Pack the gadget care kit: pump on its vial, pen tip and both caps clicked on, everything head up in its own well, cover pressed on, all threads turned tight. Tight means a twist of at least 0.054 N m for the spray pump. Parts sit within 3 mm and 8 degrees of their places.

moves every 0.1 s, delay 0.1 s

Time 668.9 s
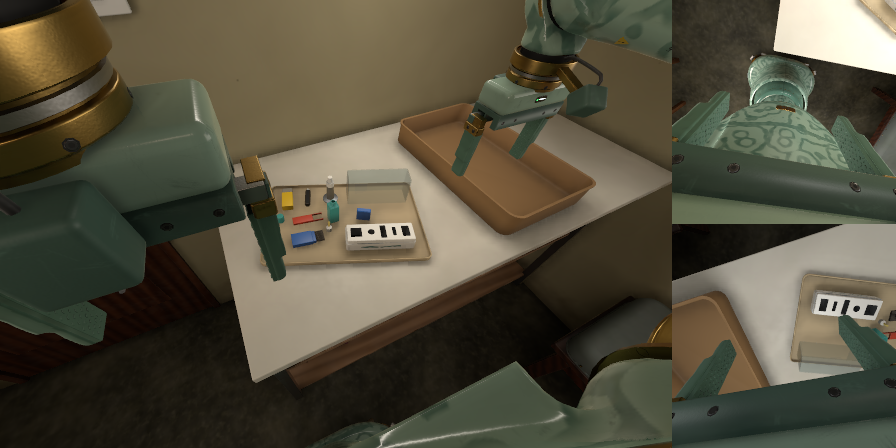C550 R561569340500600500407500463110e618527297 L473544271500600501593500537110e403487251 E478550

hold
E491496
E469484
E436468
E404451
E378439
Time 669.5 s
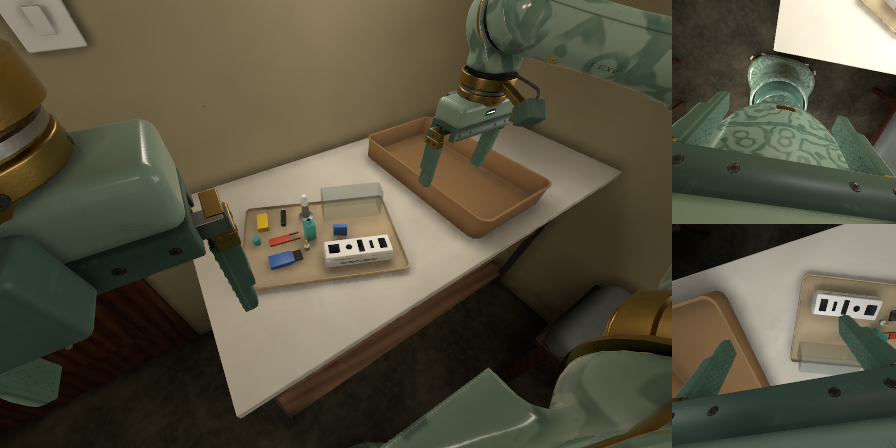C546 R543570348500600500414500449110e605529314 L467546265500600501585500552110e401488234 E469546

E364432
E363432
E376438
E401450
E436468
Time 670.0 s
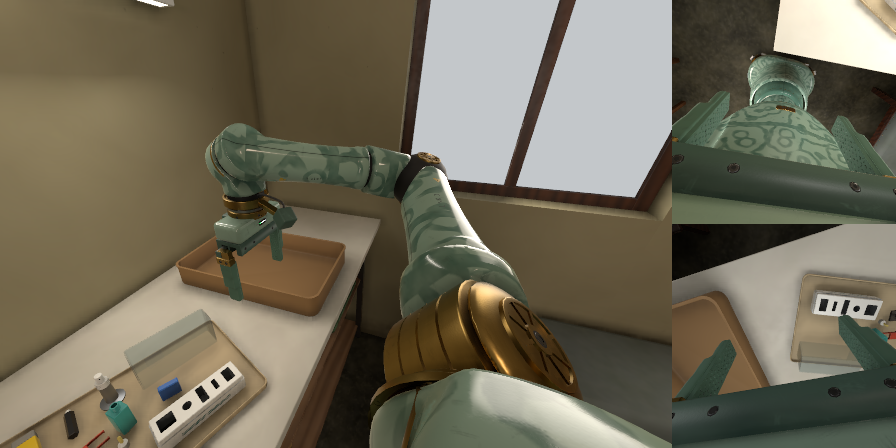C526 R456578346500600500468500405110e525536361 L451553234499600501532500595110e422496168 E429525

hold
hold
hold
hold
hold
hold
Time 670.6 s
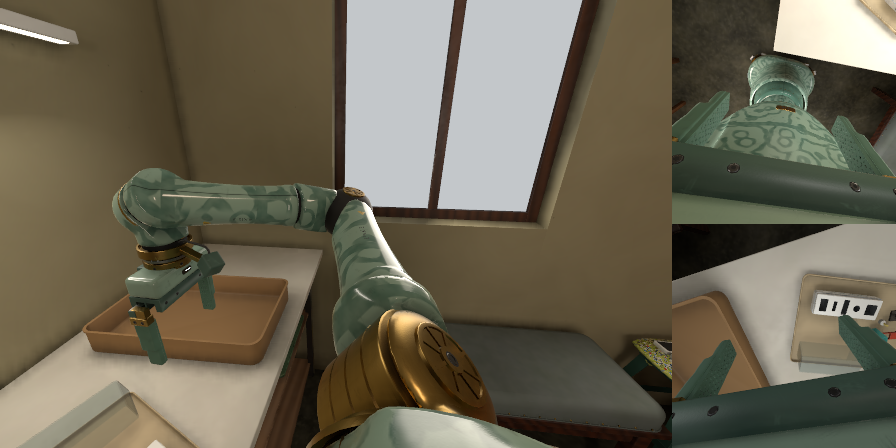C521 R437580337500600500484500401110e503538363 L451555226499600501516500599110e432498156 E419521

hold
B500501505
B500505515
R500499499 L500500499 B499509528
B499512541
B499515553
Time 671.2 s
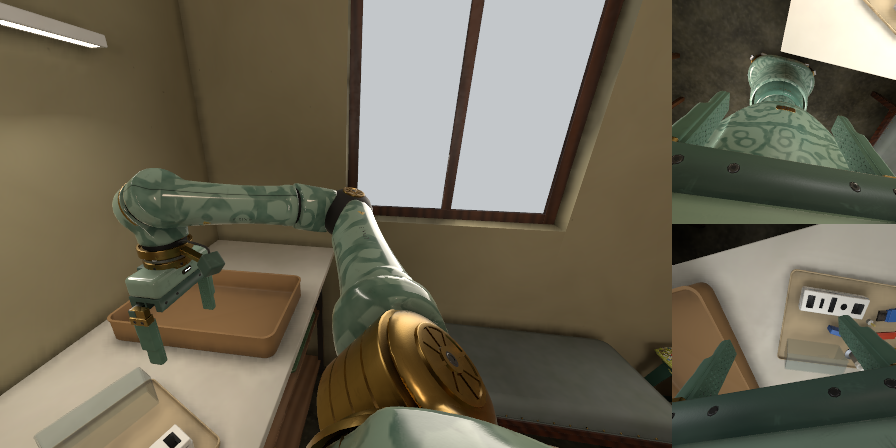C521 R437580337500600500484500401110e506538364 L451555226499600500516500599110e431498158 E419521

B498518562
B497521569
L501499498 B497522573
B498522574
B498521573
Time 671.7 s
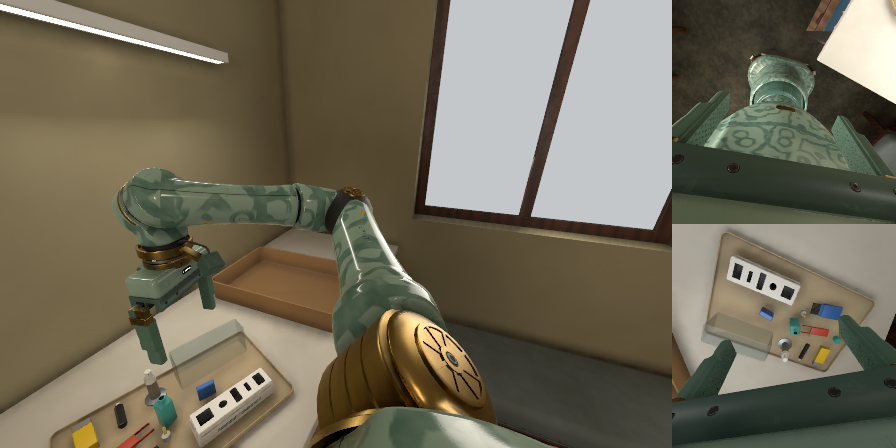C521 R437580337500600500484500401110e507538365 L451555226499600501516499599110e431498160 E419521

B498520568
B498519561
B498516551
B499512541
B500508527
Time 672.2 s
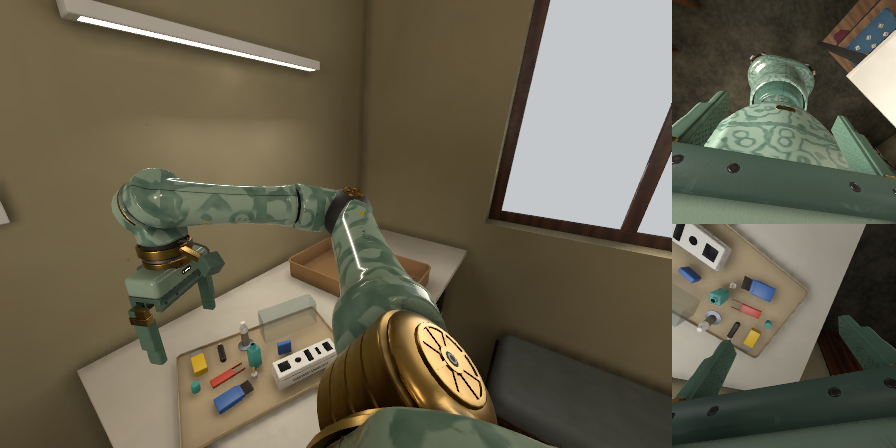C521 R437580337500600500484500401110e505538365 L451555226499600501516499599110e432498158 E419521

B500504513
hold
hold
hold
hold
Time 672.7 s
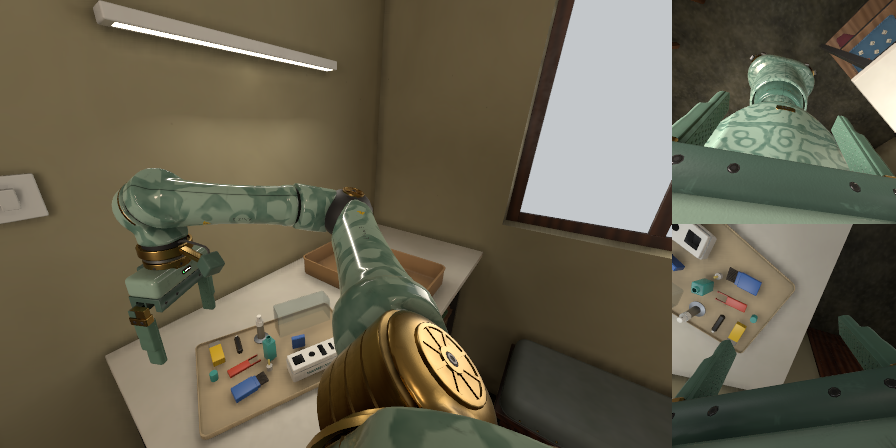C521 R437580337500600500484500401110e503538363 L451555226499600501516500599110e432498155 E419521

hold
hold
hold
R500502500 L500502500
R500509500e497514501 L499509500e494512501
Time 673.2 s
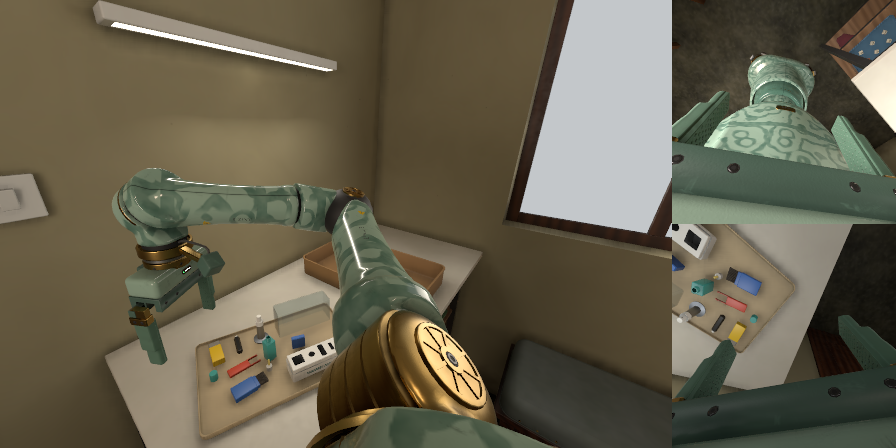C521 R437580337500600500484500401110e503538363 L451555226499600501516500599110e432498156 E419521

R499516500e495526502 L499516500e486526503
R499523500500500499500e495532503 L498522500500500499500e486529503
R499527500e496531503 L495528501500500498500e490524502
R501527500e497530503 L493531501500500498500e488526502
R501521500e497526502 L493526501500500498500e488526502
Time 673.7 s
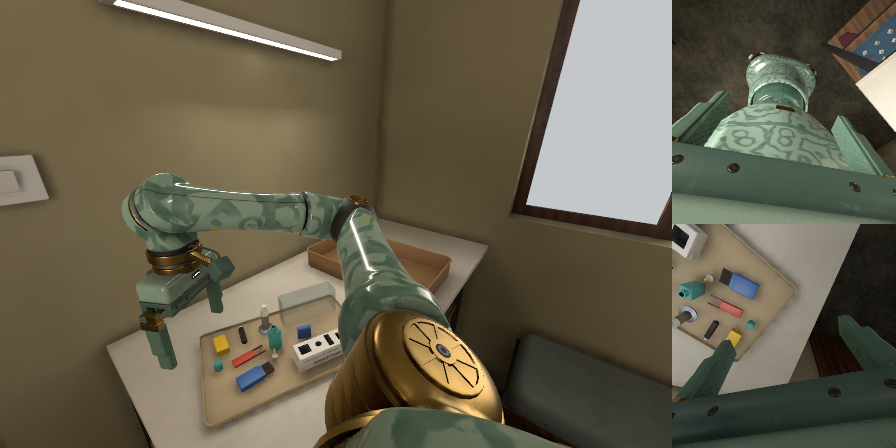C521 R441582337501600500484500401110e506541364 L454558225501600500515499599110e432499156 E419521

R500520499e497526502 L493525501500500497500e487527502
R500518500e497524502 L493523501500500497500e488525502
R500518500e498522502 L494523501500500497500e488524502
R501516500e498520502 L495521501499500498500e489522502
R501517500e498521502 L494522501499500498500e489524502
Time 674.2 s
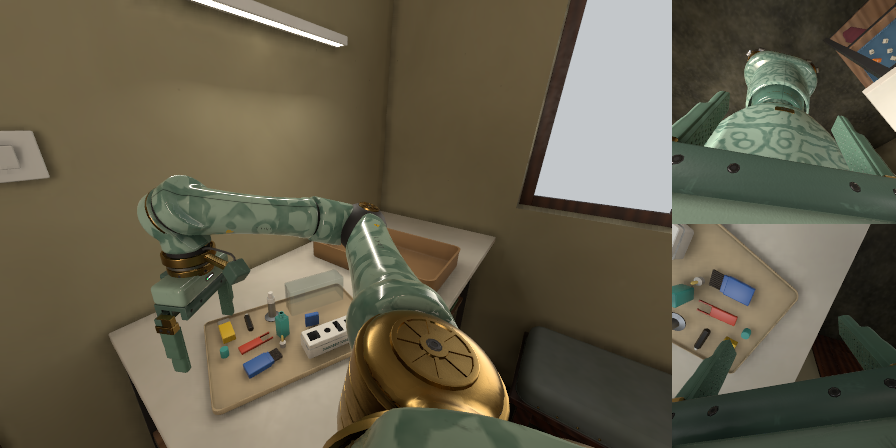C521 R446582336501600500484500401110e510544364 L455561225507600500515499599110e430503156 E419521

R501519500e498525502 L492525501500500497500e487528502
R501519499e498526502 L492525501500500496500e486529501
R501514499e497524502 L494520501e488525502
R502507500e498517501 L497511500500500499500e493515502
R502501500500500501500
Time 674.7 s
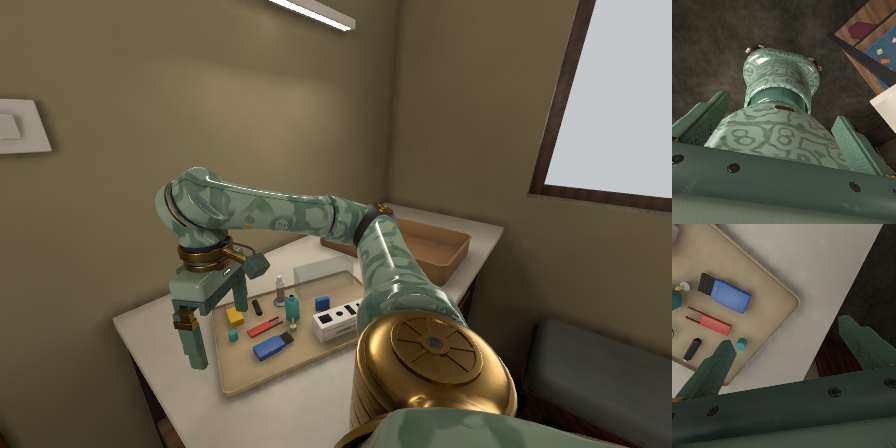C521 R453579334501600500484500401110e516545364 L458560225512599499515499599110e430505156 E419521

hold
hold
hold
L500501500
R500500500
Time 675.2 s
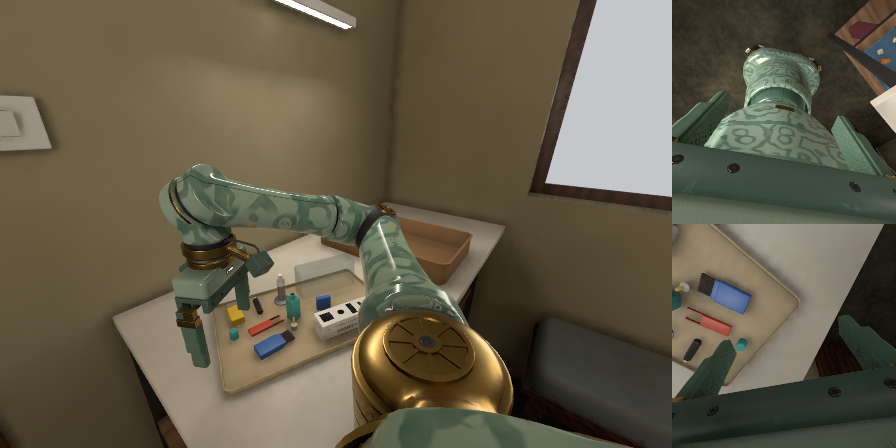C521 R454578334500600500484500401110e517546364 L458560224512599499515499599110e430506156 E419521

R498498501501499501500
R493495503501497502500
R487491505501495504500
R481487507502494507500
R476483509503492509500
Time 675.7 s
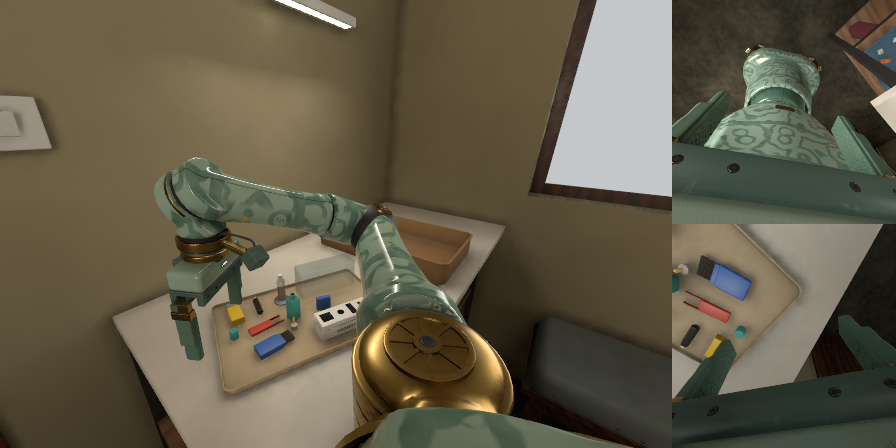C521 R449576336495600501489501401110e515546364 L458560225512599499515499599110e430506156 E419521

R472478511503489510500e486502499
R469474513504488511500e482504499
R466471515505487513500e479504498
R465467517505486514500e480505498
R464464518505485515500e478506497
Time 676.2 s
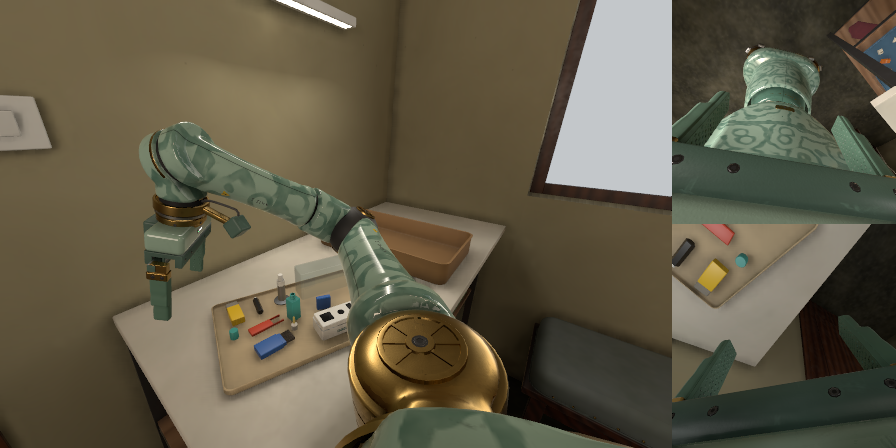C521 R433562343474597504510507401110e506547363 L458560225512599499515499599110e430506156 E419521

R465464520505485515500e477507496
R467465524506485515500e474510494
R470469527506485515500e474512493
R472474531505487514500e474514491
R476475536505493515500e471515489
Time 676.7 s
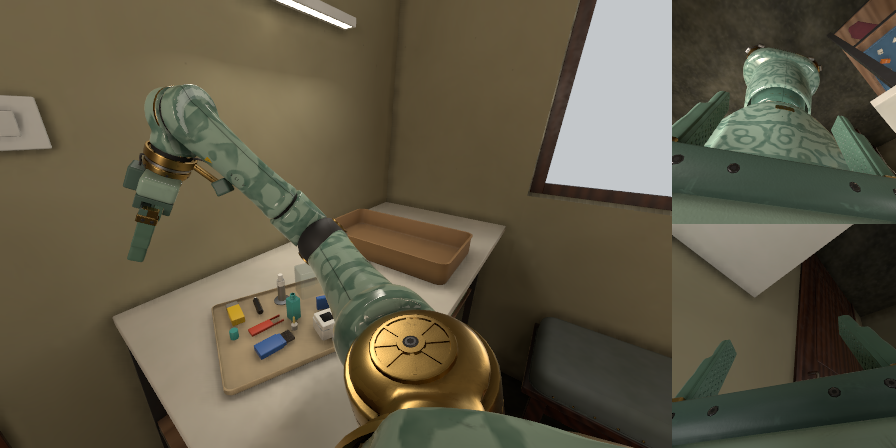C521 R415544356449586501535522409110e492551360 L458560225512599499515499599110e430506156 E419521

R481472541505503516500e468514486
R489467546504515516500e467509484
R501465553504521515500e466504482
R516471559506520511500e469499482
R528482562510515504500e477495485
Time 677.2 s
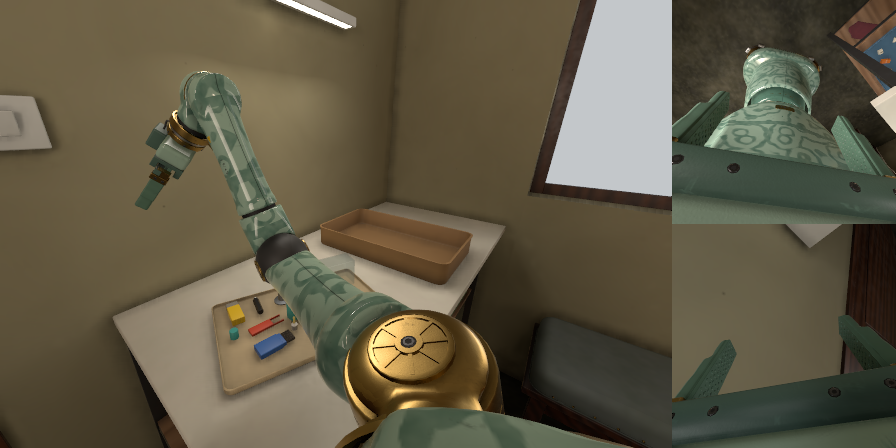C521 R409528381430569517512535407110e475555353 L458560225512599499515499599110e430506156 E419521

R537495560513509497500e482492488
R540509552513503491500e484491489
R539522543510498485500e486490489
R537533532507494481500e487489490
R532540520503489479500e488489489
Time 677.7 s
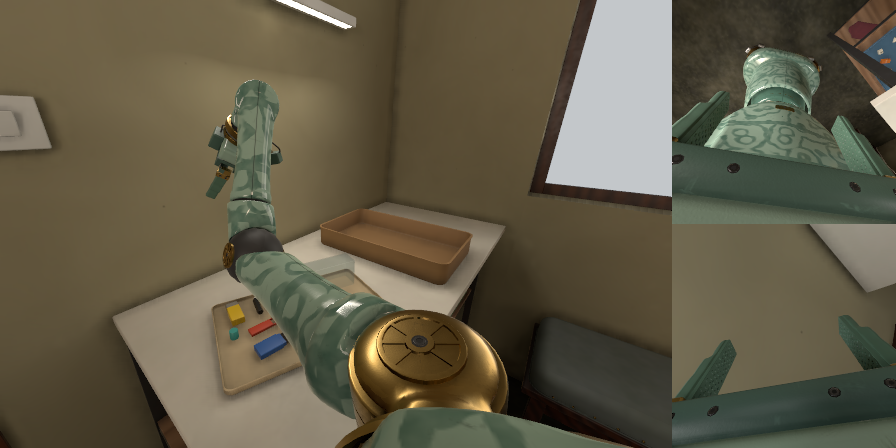C521 R428533409440573533514551415110e465550346 L458560225512599499515499599110e430506156 E419521

R526545507500484478500e488488490
R521546496498479478500e488489489
R515544487496474479500e489488489
R510540479494470480500e490487489
R507536474493467482500e490487488
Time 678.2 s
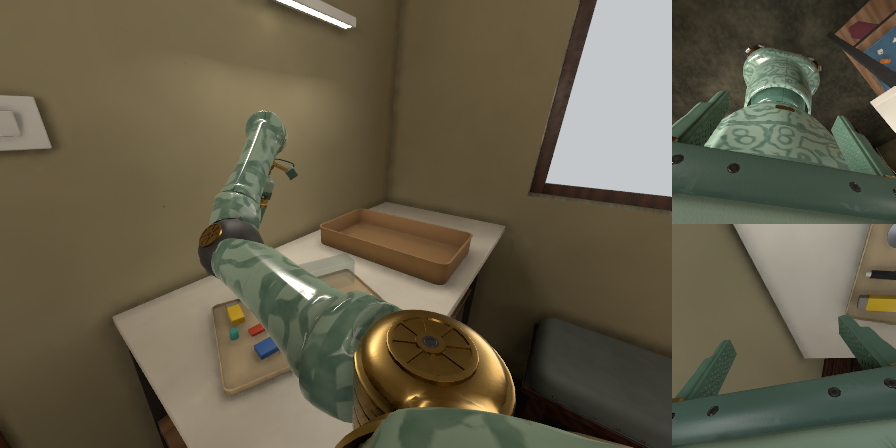C521 R439557408462592511563535431110e459545340 L458560225512599499515499599110e430506156 E419521

R504530470492465484500e491488489
R502524469492464486500e492489489
R502518470492464489500e493489489
R501513471491465491500e494489489
R499509473492467492500e494490491
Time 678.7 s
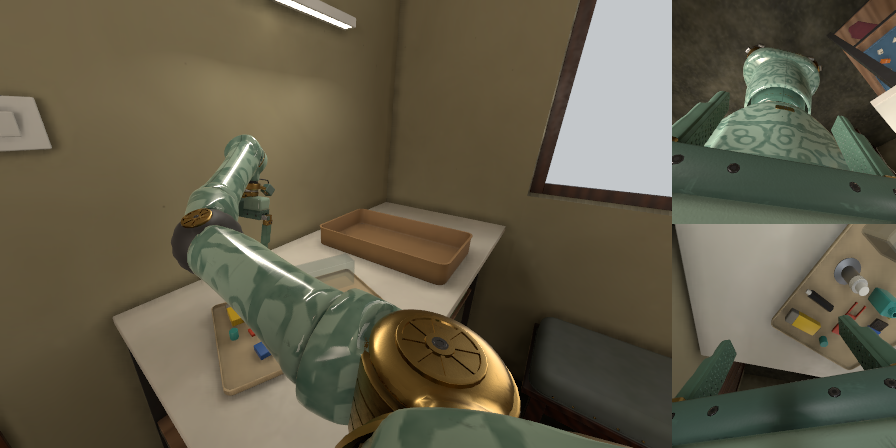C521 R440572392490598481599507485110e454539334 L458560225512599499515499599110e430506156 E419521

R499505476492469494500e495492491
R500502479492472496500e497491492
R499501482493475497500e497492493
R499499485495479497500e496494494
R500499489496483497500e497496495
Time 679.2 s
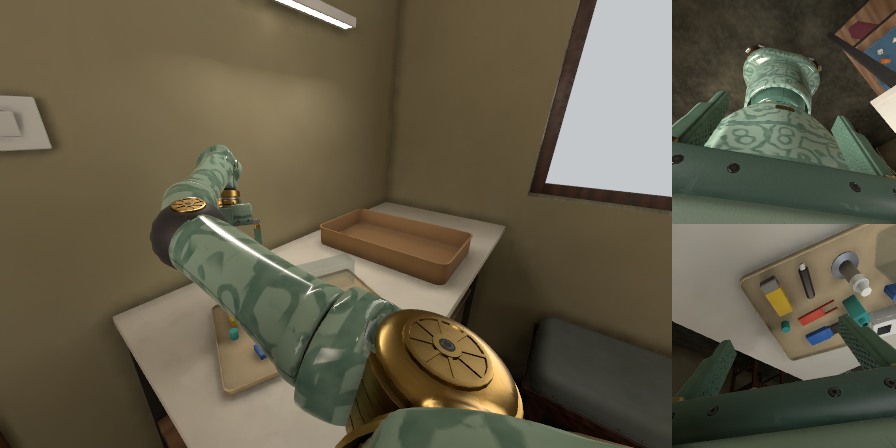C521 R439574381513594469593500538110e451534330 L458560225512599499515499599110e430506156 E419521

R500498492496487498500
R500498494497491499500
R500498496498495500500
hold
R501500500500500500500
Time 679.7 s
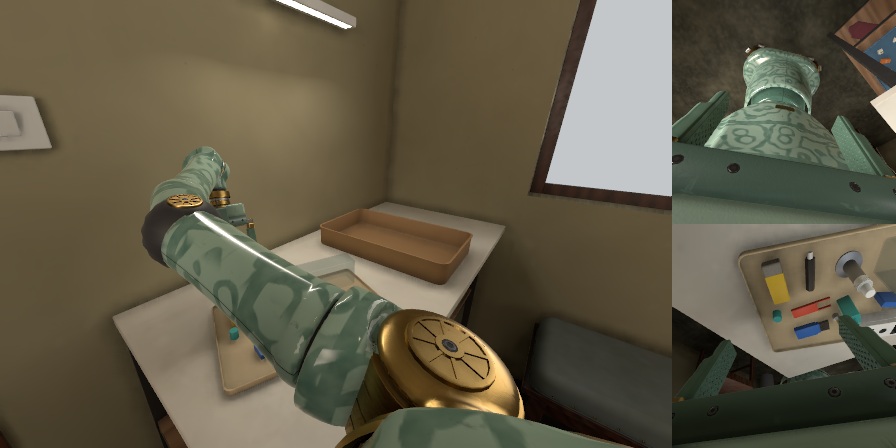C521 R439573377521592467584500554110e451532328 L458560225512599499515499599110e430506156 E419521

hold
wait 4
R501498499
hold
hold
hold
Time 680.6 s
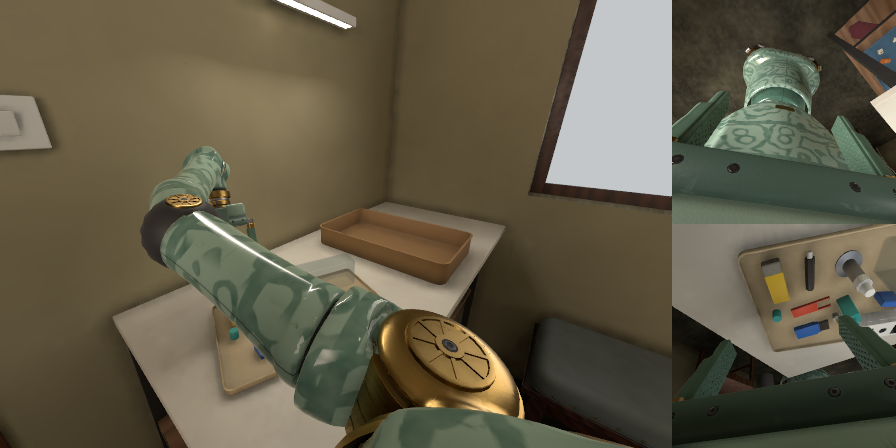C521 R439573377521592467584500554110e451532328 L458560225512599499515499599110e430506156 E419521

R506498496502500501494
R512495492504500503479e487502478
R519491485507500505500e482502467
R527488480510500506461e480509461
R532486476513500507500e481516461
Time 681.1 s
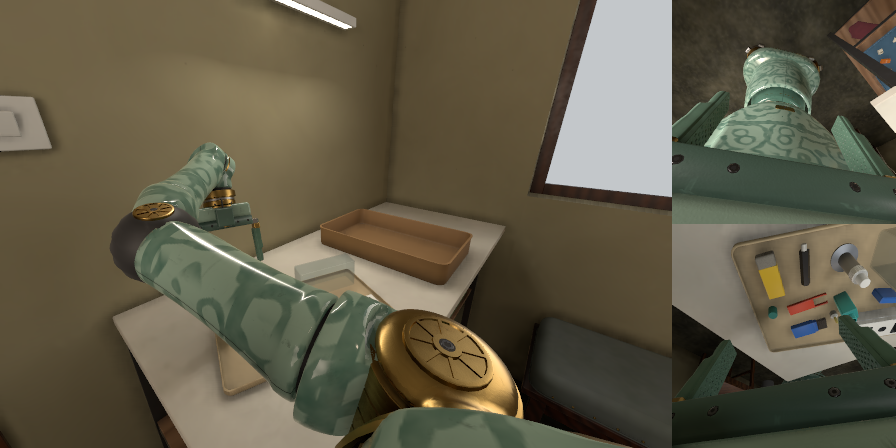C521 R443572374517595473584501554110e445533319 L458561225512599499515499599110e430506156 E419521

R533485475513499508460
R532486476512499507464
R530488478511500506480
R523491484508500505500
R515493489504500503500
